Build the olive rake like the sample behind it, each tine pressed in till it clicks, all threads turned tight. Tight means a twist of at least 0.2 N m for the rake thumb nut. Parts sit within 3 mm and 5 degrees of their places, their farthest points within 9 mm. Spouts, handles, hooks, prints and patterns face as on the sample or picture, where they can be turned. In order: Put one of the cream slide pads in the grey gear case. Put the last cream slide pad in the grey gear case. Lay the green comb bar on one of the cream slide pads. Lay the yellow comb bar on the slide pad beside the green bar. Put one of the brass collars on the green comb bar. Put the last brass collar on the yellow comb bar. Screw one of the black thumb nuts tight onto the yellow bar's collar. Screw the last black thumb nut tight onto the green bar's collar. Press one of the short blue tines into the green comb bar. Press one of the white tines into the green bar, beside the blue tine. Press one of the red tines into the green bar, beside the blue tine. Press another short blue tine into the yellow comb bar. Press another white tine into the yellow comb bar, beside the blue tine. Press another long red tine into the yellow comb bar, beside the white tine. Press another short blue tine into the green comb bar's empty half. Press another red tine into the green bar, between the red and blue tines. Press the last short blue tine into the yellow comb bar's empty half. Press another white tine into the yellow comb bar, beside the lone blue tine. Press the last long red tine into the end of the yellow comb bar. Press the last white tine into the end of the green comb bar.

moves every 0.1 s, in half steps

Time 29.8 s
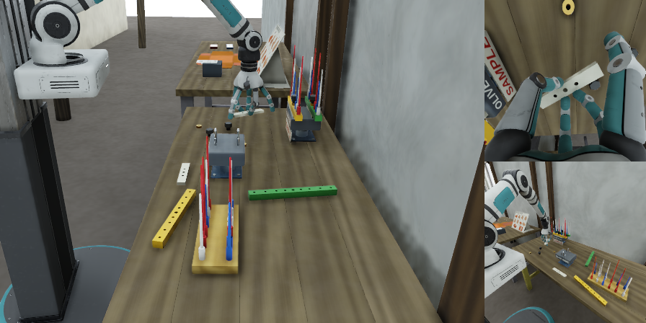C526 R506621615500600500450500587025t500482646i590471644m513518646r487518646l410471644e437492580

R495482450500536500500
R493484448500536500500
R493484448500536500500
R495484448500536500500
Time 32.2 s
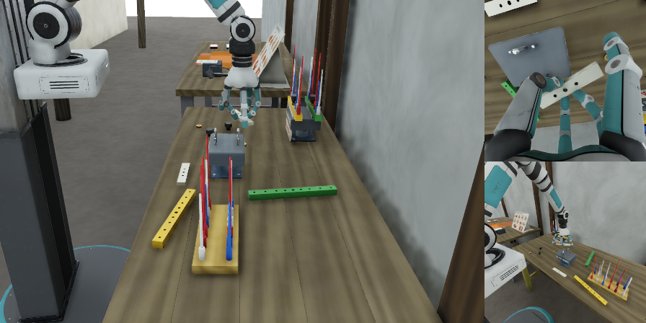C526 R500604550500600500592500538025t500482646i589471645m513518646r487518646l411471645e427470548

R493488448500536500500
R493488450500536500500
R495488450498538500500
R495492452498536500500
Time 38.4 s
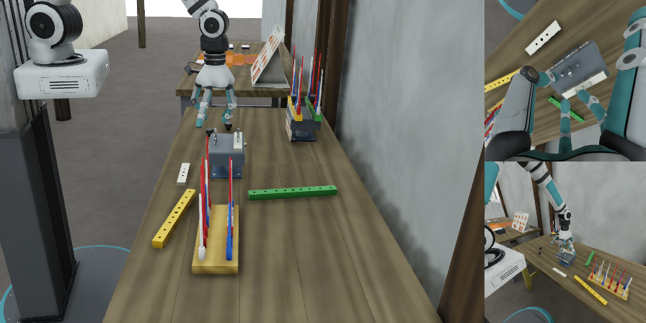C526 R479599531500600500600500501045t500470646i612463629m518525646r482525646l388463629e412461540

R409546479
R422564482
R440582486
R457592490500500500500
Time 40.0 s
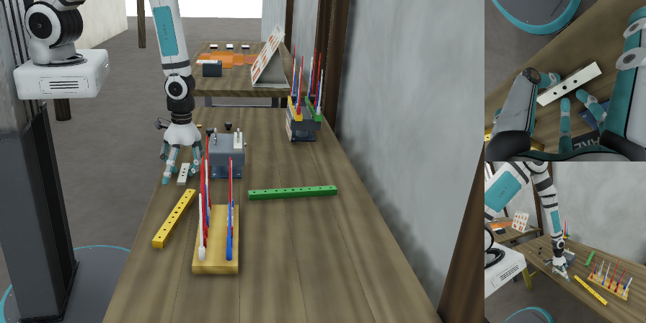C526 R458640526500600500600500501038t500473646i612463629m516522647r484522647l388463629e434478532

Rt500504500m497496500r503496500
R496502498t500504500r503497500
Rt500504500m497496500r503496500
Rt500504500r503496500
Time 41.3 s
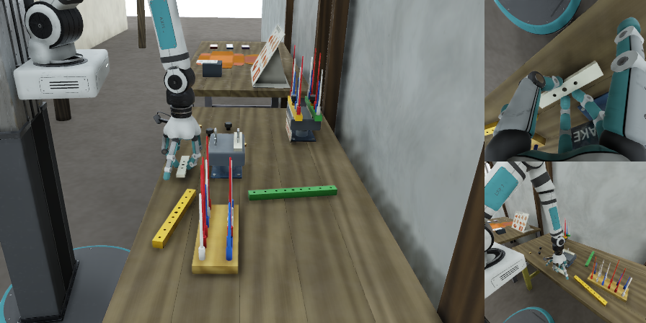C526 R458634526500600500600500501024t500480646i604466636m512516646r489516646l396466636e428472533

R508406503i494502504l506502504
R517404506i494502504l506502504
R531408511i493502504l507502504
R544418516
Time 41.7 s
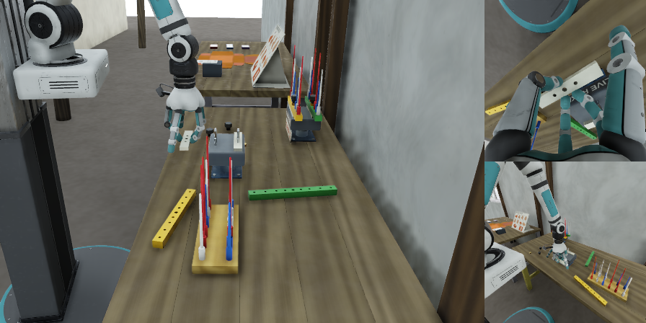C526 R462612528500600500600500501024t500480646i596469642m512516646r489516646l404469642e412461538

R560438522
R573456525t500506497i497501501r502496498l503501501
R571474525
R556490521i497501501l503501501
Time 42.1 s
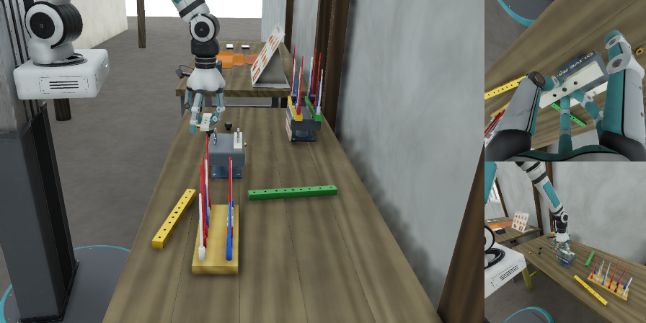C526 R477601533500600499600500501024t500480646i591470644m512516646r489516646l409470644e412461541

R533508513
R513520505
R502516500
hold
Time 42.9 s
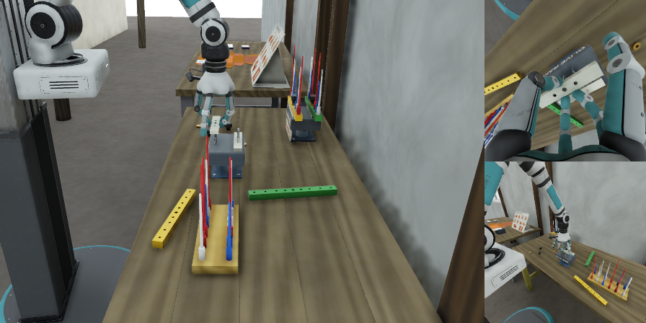C526 R482605535500600500600500501024t500480646i589471645m512516646r489516646l411471645e417464541

R498508498
R498510498
R498510498
R498510498
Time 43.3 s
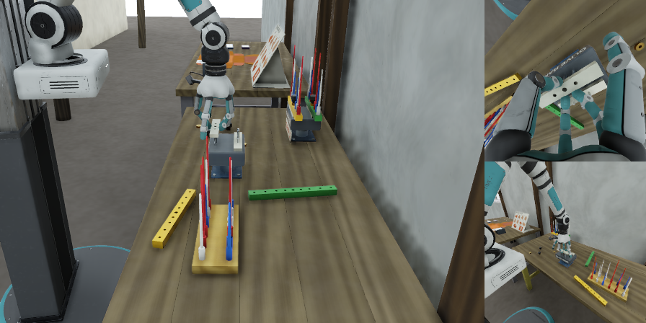C526 R482607535500600500600500501024t500480646i589471645m512516646r489516646l411471645e419465541

hold
hold
hold
R498510500
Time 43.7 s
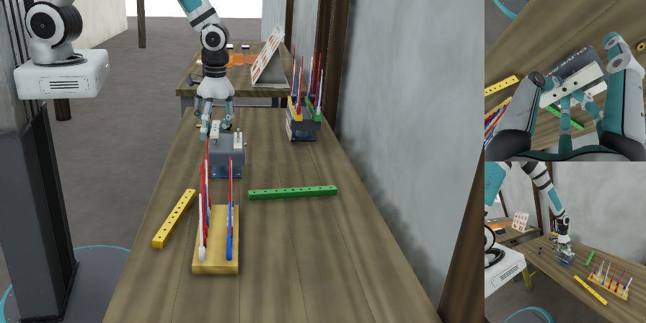C526 R482608535500600500600500501024t500480646i589471645m512516646r489516646l411471645e419465541

R500524500
R500530500m499496499
R498528498
R496526498
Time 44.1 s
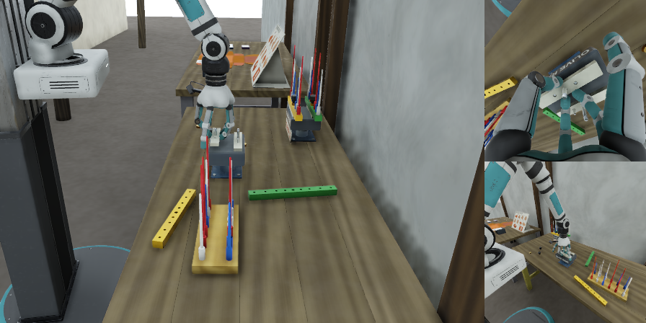C526 R482615535500600500600500501024t500480646i589471645m512516646r489516646l411471645e423468541

R498524498
R498514500
hold
hold
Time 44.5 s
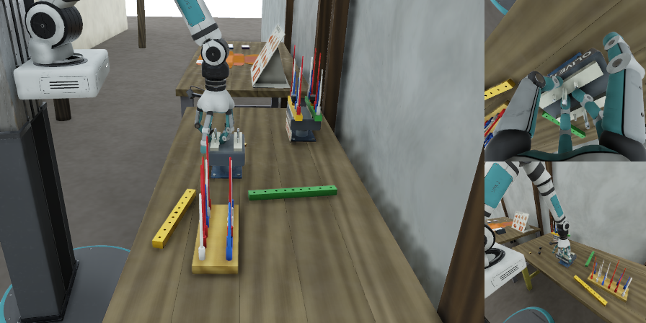C526 R482617535500600500600500501024t500480646i589471645m512516646r489516646l411471645e426470540

hold
R500500498t500503499m499498499r501498499
Rt500499500m500499500r500499500
Rm500501500r500501500
Rm501501500r499501500
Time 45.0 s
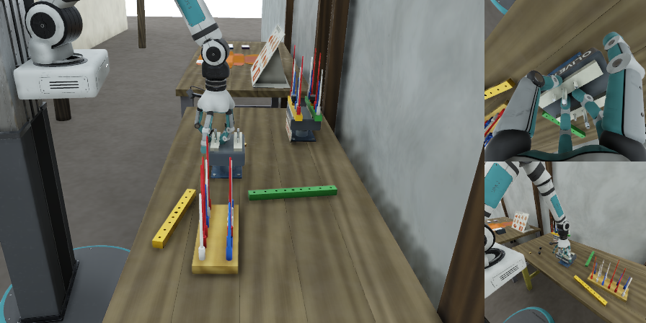C526 R482617535500600500600500501026t500478646i589471645m513516646r489517646l411471645e426470540

Rt500500499m501502500
Rt500499500r499502500
Rt500495500i502500499m504506500r496505500l498500499
Rt500491500i511497494m507510500r493509500l489497494
Rt500493500i516495491m507511500r492510500l484495491
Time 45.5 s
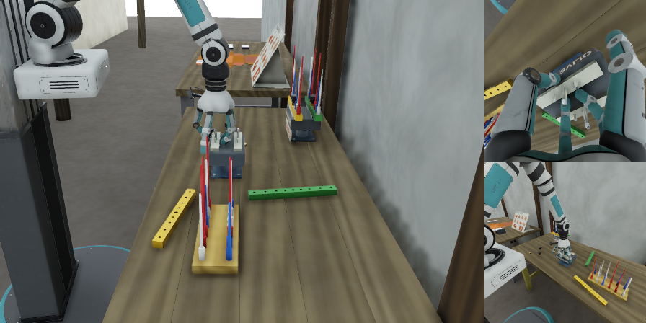C526 R482618535500600500600500501040t500471646i596469642m517523646r484523646l405469642e426470540

Ri513496492m506509501r493508501l486496491
Ri512496491r498502501l488496491
Ri509497493l491497493
Rm501502501r501499501
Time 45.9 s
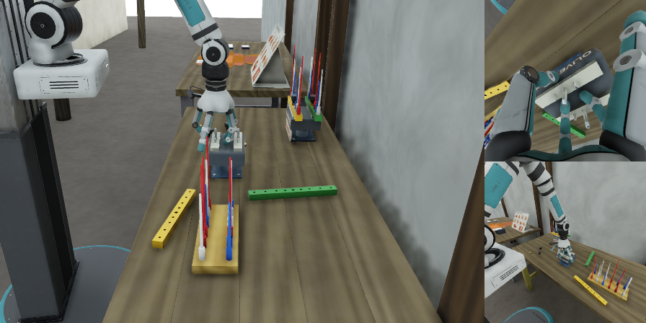C526 R482617535500600500600500501050t500469646i611464631m521529646r481527646l389464631e426470540

Ri503499497m500500501
Rr501499500l499500499
Ri502499498m499499501r501498500
Ri504499497m499498501
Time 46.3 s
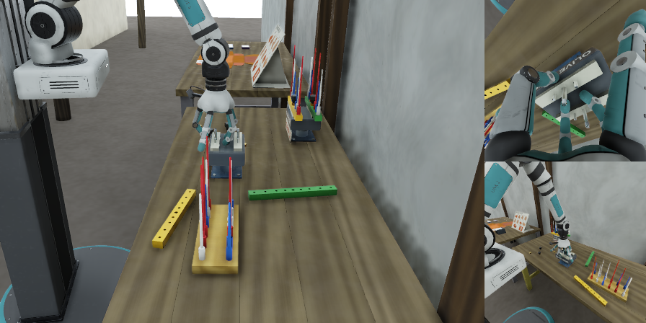C526 R482617535500600500600500501048t500469646i611464631m520528647r482525647l389464631e426470540

Ri503499497m498498500l498499498
R496500498m498497500
Rr500501500
R498496498m498497500
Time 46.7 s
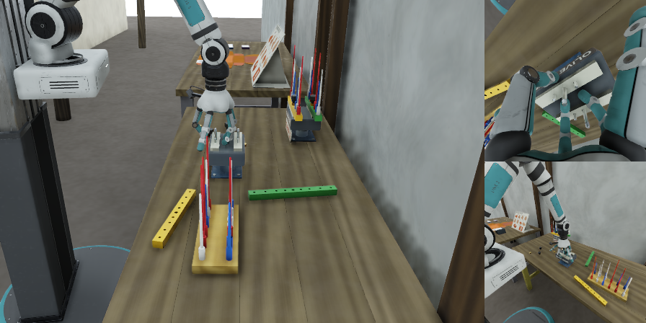C526 R482617535500600500600500501046t500469646i613463629m519526647r482525647l387463629e425470540

R498492500m499498500
R498484500
R498474498
R502460496500508500500m500501500
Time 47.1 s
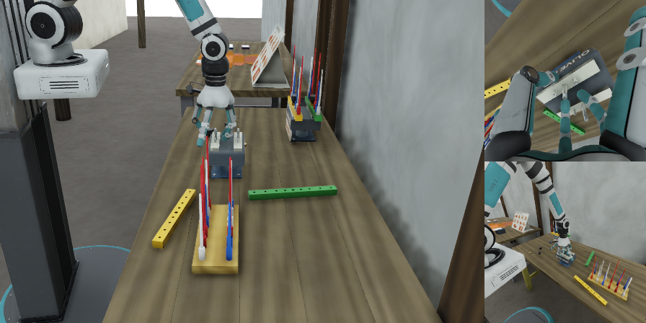C526 R482613535500600500600500500045t500469646i613463629m518525647r482525647l387463629e423468541

R509442493500522500500
R523440484500532500500
R537452472500536500500
R549472463500536500500
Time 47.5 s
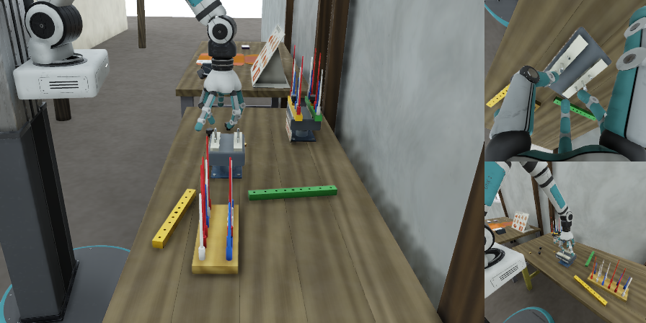C526 R487603532500600499598500479046t500469646i613463629m518525647r482526647l387463629e419465540

R556492458500536500500
R558506456500536500500
R556514458500536500500
R554520458500536500500
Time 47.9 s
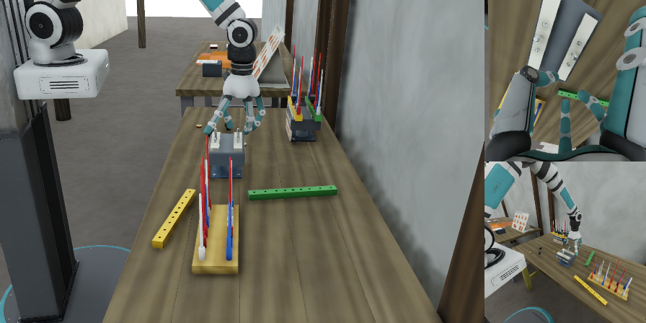C526 R501604522499600500587501450046t500469646i613463629m518525647r482526647l387463629e426471536

R554524460500536498500
R554526460500536498500
R552528461500534498500
R552530461500534498500
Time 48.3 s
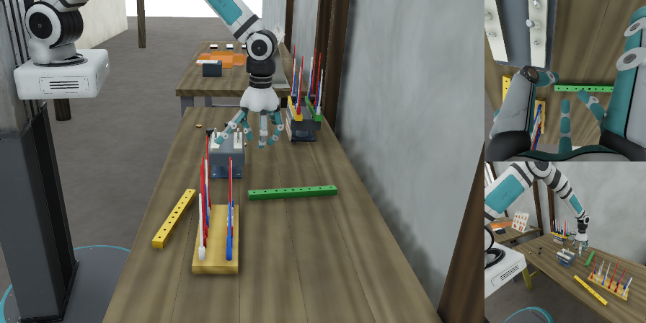C526 R513610513499600500570500429046t500469646i613463629m518525647r482526647l387463629e436481531

R550530461500536498500
R551532463500536498500
R551534463498536500500
R551536463498536500500
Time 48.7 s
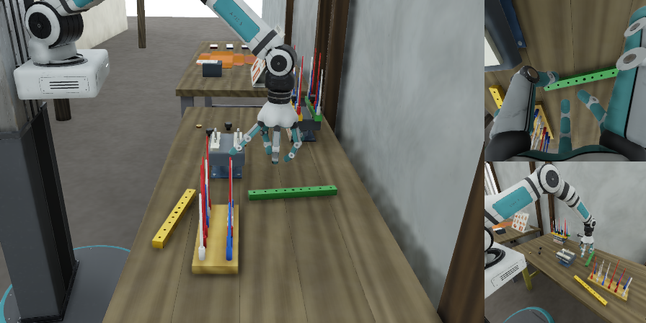C526 R524617505499600500550500414046t500469646i613463629m518525647r482526647l387463629e444494526

R549538465500534498500
R543542468500534498500
R539548472500536498500
R530550479500530498500
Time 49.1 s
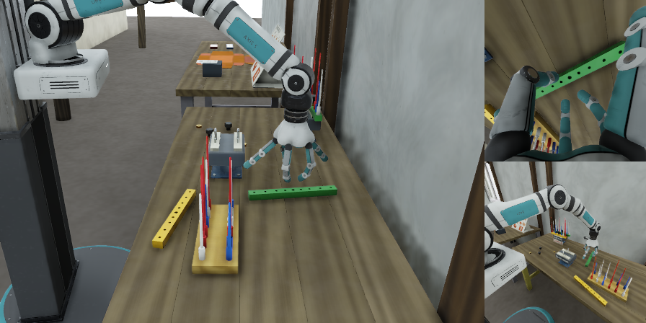C526 R535628498499600500522500403046t500469646i613463629m518525647r482526647l387463629e451510522

R515546488500520498500
R504532496500510498500
hold
hold
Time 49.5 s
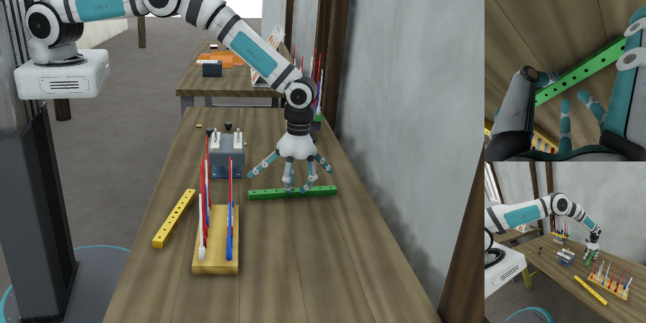C526 R536634496500600500516500401046t500469646i613463629m518525647r482526647l387463629e453518521

hold
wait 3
R498498502
hold
hold
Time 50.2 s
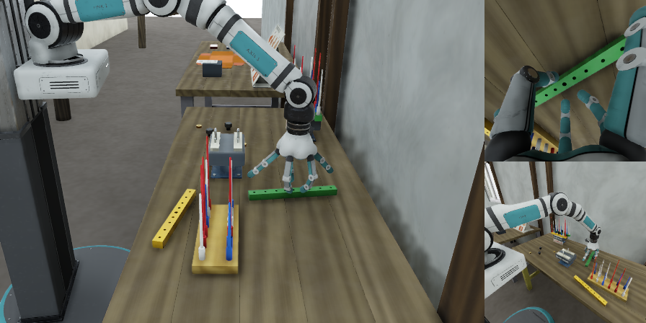C526 R536634497500600500516500401046t500469646i613463629m518525647r482526647l387463629e453518521

hold
R498510500t500503501m498496500r502497500
R498522500t500504501m497495500r503496500
R498528502t500505500m497495500r503496500
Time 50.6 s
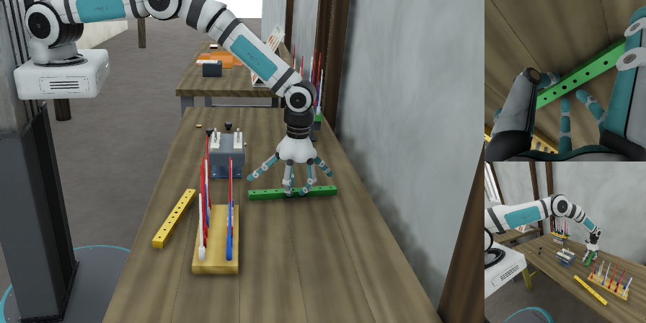C526 R536637497500600500516500401041t500472647i613463629m516523647r483524647l387463629e453520521

R498526502t500506500m496495500r503495500
R498516500t500506500m496495500r503495500
Rt500505500m496495500r503495500
Rt500506500m497495500r503495500
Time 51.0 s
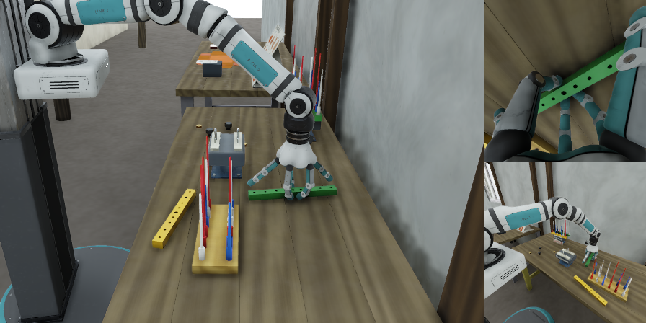C526 R537640497500600500516500401026t500479647i613463629m512517647r487518647l387463629e454522521

Rt500501499m496495499r504495499
Rm499499499r502497499
Rt500507496i498501502m496494496r503496497l501500501
Rt500514494i494502505m494492495r505493496l504501504
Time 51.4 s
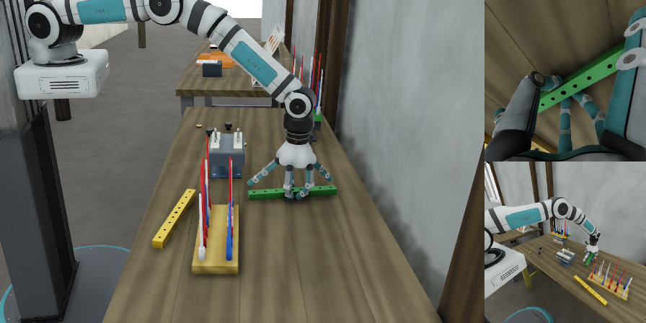C526 R537640497500600500516500401023t500479647i612464630m511515647r489515647l387463629e454522521

R496494502t500517492m493489494r507490494l507502506
R498488500i494502505m493489493l507503506
R500472500i494502505m494488493l506502505
R496458502500498500500i494502505l506502505
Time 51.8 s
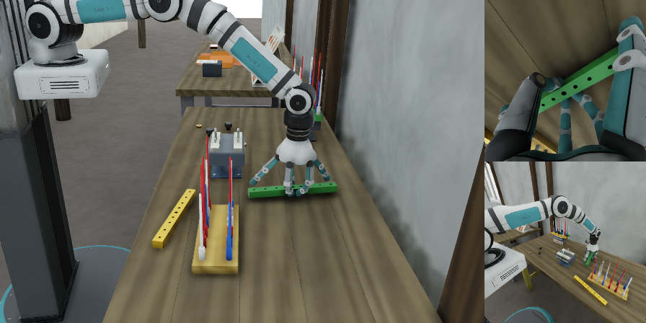C526 R536638497500600500516500401022t500481646i606466635m510516647r490516647l394466636e454521521

R489450509500486500500i494502504l506502505
R480450518500472500500i494502504r505489493
R472454527500466500500i493502504m494488493
R467460531500464500500i493502504r505489494
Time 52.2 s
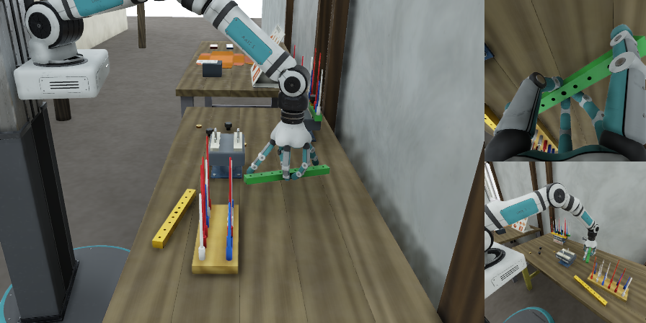C526 R532627501500600500536500407021t500481647i597469641m510515646r490515646l400468640e451509523

R465462534500462500500i493502504
R465464536500462500500i494502503m495488493
R465466536500464502500
R465468536500464502500
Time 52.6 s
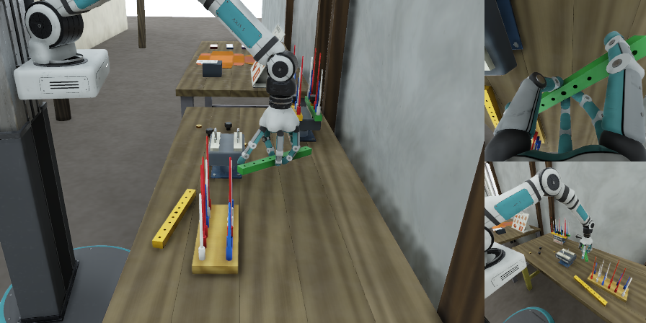C526 R524620509500600500561500421021t500481647i590471644m510515646r489515646l400468640e446497527

R465468536500464500500
R463468536500464500500
R463468534500464500500i499500501m496487494r504489494
R463470534500464500500
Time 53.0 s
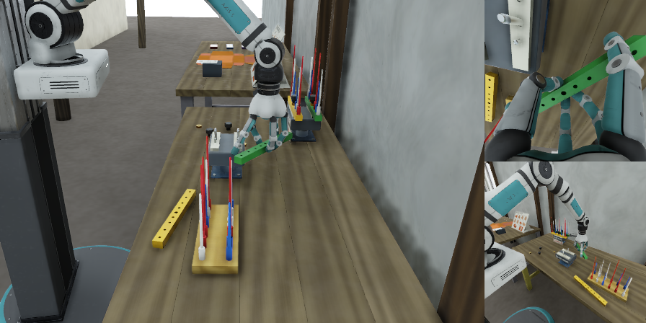C526 R517614517501600500581499441021t500481647i590471645m510515646r489515646l400468640e440486532

R463470536500464502500
R463470536500464502500
R463470536500464500500
R461470536500464500500
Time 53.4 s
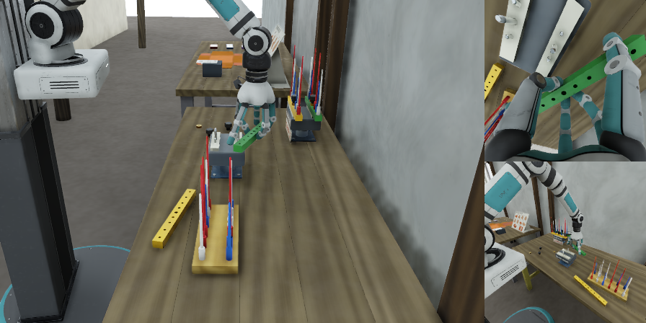C526 R510608524500600499593499462021t500480647i589471645m510515647r489515646l400468640e434478536

R461472536500464502500
R463472536502464500500
R463474536502464500500
R465480534500468500500r503488495
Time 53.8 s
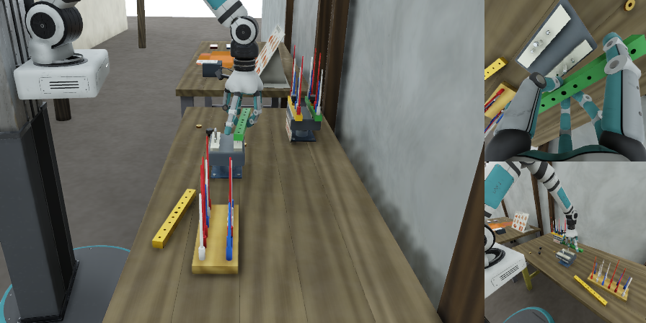C526 R502603532501600500599499489021t500480647i589471645m510515647r489515646l400468640e427471540

R474498525500478502500
R485512512500488502500
R494512503
hold
